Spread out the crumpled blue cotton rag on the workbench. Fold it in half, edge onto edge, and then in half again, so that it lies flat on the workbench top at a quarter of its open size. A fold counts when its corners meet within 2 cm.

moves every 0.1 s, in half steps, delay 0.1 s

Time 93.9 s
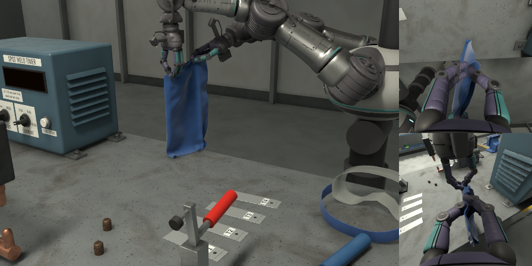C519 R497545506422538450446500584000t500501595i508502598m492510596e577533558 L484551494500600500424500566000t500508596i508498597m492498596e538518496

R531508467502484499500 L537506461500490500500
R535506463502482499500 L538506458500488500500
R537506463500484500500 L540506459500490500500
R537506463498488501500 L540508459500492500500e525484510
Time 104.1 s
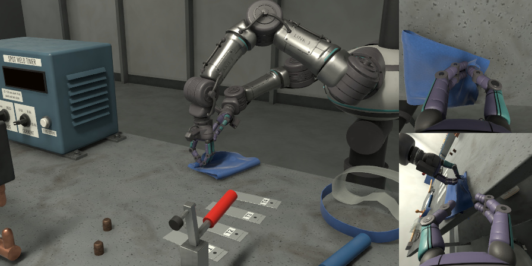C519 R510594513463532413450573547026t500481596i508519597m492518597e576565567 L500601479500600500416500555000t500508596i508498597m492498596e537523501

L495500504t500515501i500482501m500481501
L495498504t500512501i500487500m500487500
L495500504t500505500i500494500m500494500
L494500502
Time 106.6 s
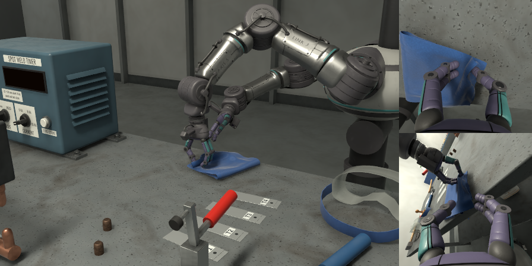C519 R510594513463532413450573547026t500481596i508519597m492518597e576565567 L498601479504600497416504554017t500514596i508486596m492486596e536525502

L500504500
L500504500t500501500
hold
L502502499499500498500
hold
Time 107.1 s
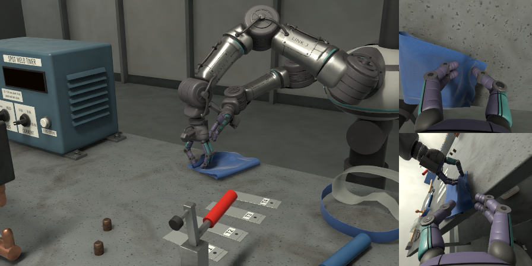C519 R510594513463532413450573547026t500481596i508519597m492518597e576565567 L498601479504600498416504554017t500514595i508486597m492486596e536526502

Lt500502501
hold
L502504499
hold
hold
L502506499499502498500t500502501
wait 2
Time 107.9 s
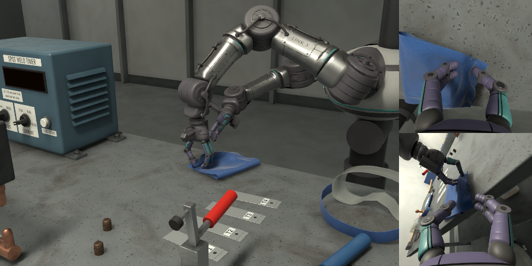C519 R510594513463531413450573547026t500481596i508519597m492518597e576565567 L498601479504600497416505555018t500515596i508486597m492486596e536526502

L500506500t500507501i500496500m500496500
L499504503t500511501i500492500m500492500
L497506503t500517500i500490500m500489500
L495506504t500521500i500489500m500489500
R500500500 L495504504t500521500m500493500
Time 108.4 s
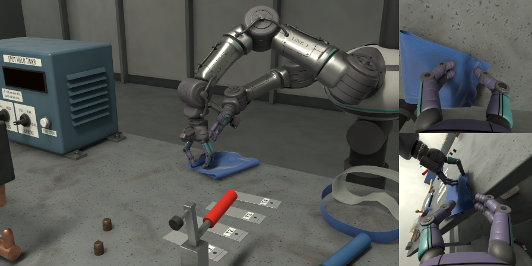C519 R510594513463531413450572547026t500481596i508519597m492518597e576565567 L498601480504600497417505555031t500520595i508478597m492478597e536526502

L493506505t500518500
L493506505i500498500
L495506504t500505500i500501500m500501500
L494504502t500490501i500506500m500506500
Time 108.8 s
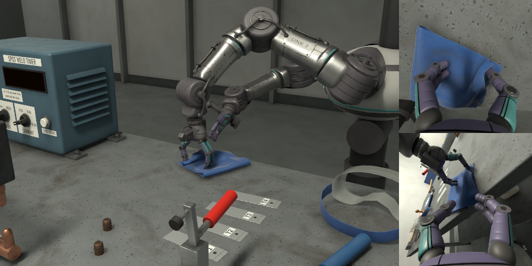C519 R510594513463531413450572547026t500481596i508519597m492518597e576565567 L497601480504600497417505555052t500536595i508472597m492473597e536527502

L494504502t500482500i500511499m500510499
L496506501t500480498i500511498m500511498
L500506500t500485499m500508499
Li500505499
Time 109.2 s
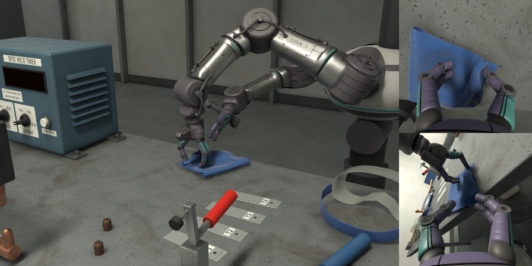C519 R510594513463531413450573547026t500481596i508519597m492518597e576565567 L496601481504600497417505555033t500525595i508481596m492481596e535527502

L500504500i500503500m500503500
Lt500499501i500502501
Lm500501501
Lt500501501
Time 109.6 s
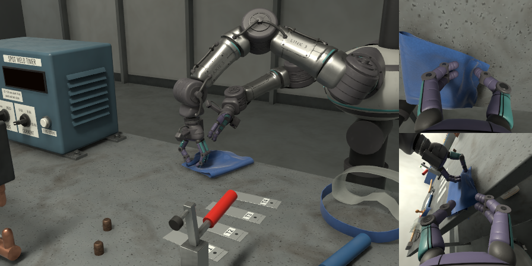C519 R510594513463531413450573547026t500481596i508519597m492518597e576565567 L496602481504600497417505555020t500517595i508486596m492486596e535528502

hold
hold
L500500500500500500500
hold
hold
hold
L500500500
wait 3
Lt500501501i500500501
L502502499t500504501i500495501m500496501
L502506499t500510501i500488501m500488501
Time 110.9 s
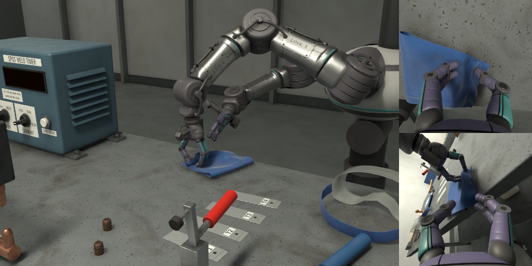C519 R510594513463532413450573547026t500481596i508519597m492518597e576565567 L495601481504600497417505555020t500517595i508486596m492486596e535527502

L502506499t500513501i500485500m500485500
Lt500514501m500487500
L500504500499500498500t500515501m500490499
Lt500515501i500496500m500495500
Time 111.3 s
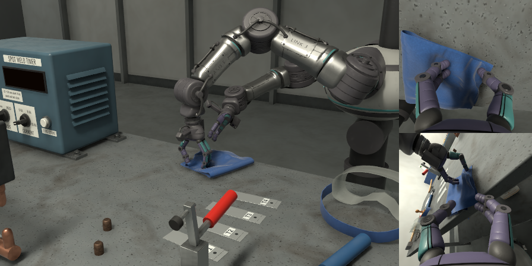C519 R510594513463531413450572547026t500481596i508519597m492518597e576565567 L496601481504600497417505555040t500523595i508472597m492472597e535527502

Lt500513501m500498500
Lt500511500
Lt500509500m500501500
hold
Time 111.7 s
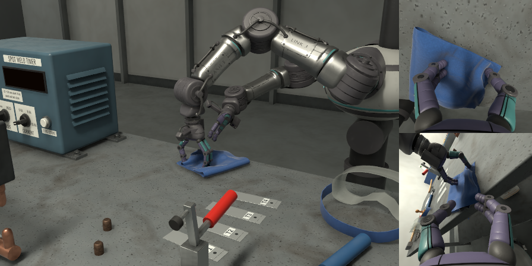C519 R510594513463531413450572547026t500481596i508519597m492518597e576565567 L496601481504600497417505555053t500534596i508470597m492469597e535527502

Lt500504500
Lt500494501i500504500m500504500
Lt500485500i500509500m500508500
L500504500t500479498i500513499m500512499
Lt500481498
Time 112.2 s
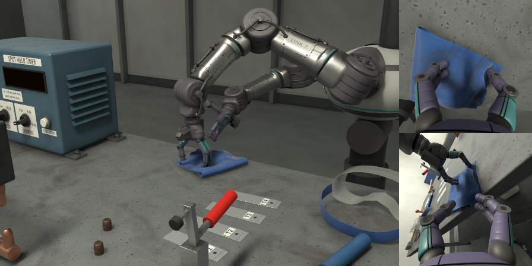C519 R510594513463531413450573547026t500481596i508519597m492518597e576565567 L496601481504600497417505555050t500534596i508473597m492473597e535527502

Li500507499m500507499
Li500505499m500506499
Lt500498501m500504500
Li500502500m500502500
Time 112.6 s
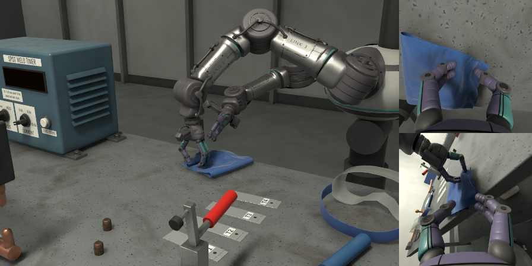C519 R510595513463532413450573547026t500481596i508519597m492518597e576565567 L496602481504600497417505555022t500516594i508483596m492483596e535528502

Lt500500502
hold
Lt500501501
Lm500500501
Li500500501
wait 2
Re497488497
hold
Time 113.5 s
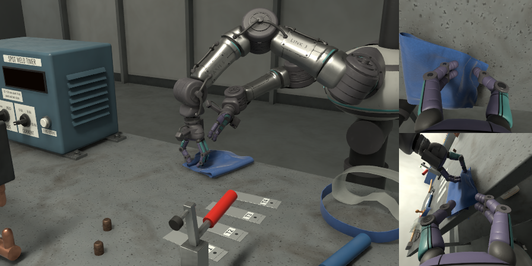C519 R510594513463531413450573547026t500481596i508519597m492518597e576565567 L496601481504600497417505555020t500516595i508485597m492485597e535527502

R499498498501500502500e496484495 L500500500t500498500i500503499m500502499
R502498493503500507500t500505499i500497499m500496499 L500496500500500500500t500493498i500506498m500506498
R503494486507498514500t500501500i500499500m500499500 L500494500503498501500t500489496i500510497m500510497
R505492479512498521500t500504499i500496499m500496499 L500490500t500488496i500509497m500510497
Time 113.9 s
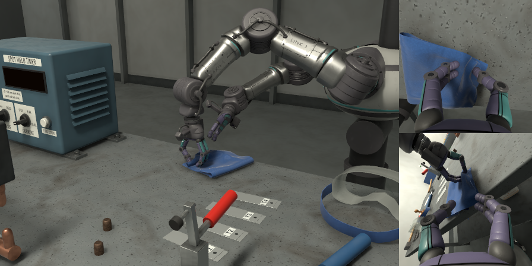C519 R510594512462531413448571548025t500482596i508518596m492517597e576561567 L496601481504600497417505555016t500514595i508487596m492486596e535527502

R505490475516498526500t500499501i500500501m500501501 L498490501501500504500t500491497i500508498m500508498
R505490473517498528500 L498490501
R506490470517498530500 L498490501503500501500t500494498i500506498m500505498
R506490470517498530500t500499500m500501500 L498490501503500501500i500507498m500506498
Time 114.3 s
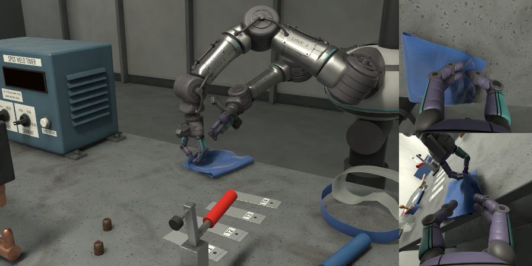C519 R511593507458533416436555554022t500483596i508517597m492516597e575559568 L495599481502600498416503554000t500505592i508494595m492494594e536526502

R506490470517496530500 L498494501501500502500
R505494468517496530500 L499498503501500502500
R505500468519496527500 L499500503t500493497i500507497m500506498
R505504468519496527500 L498500501
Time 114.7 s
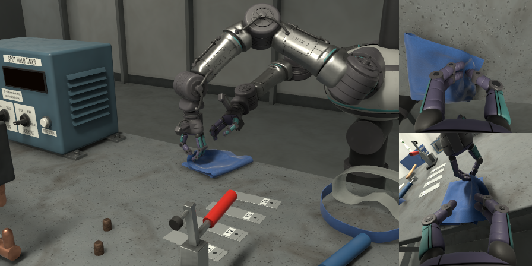C519 R512591500452534419425531558024t500482596i508517597m492517597e575558566 L495598482501600500416501554000t500505593i508494595m492494595e536525502

R505506468519496529500 L496502501m500507498
R505506466519496529500 L496502501501500502500t500492497i500508497
R503506469519498527500 L499502503m500507497
R503506469518498525500 L499502503m500507497
